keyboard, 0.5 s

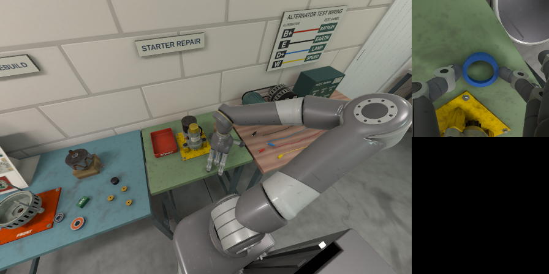R 76 697 458, 0 100 0, -36 0 -93, 55, tips 0 -40 175, 30 95 176, 0 38 178, -30 94 177. Camera 720, 0 76 64, 100 0 0

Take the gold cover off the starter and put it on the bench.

> a19 r87 w9 q1 z11 thumb 0 -5 0 index 0 23 -15 middle 0 6 0 ring 0 25 -15
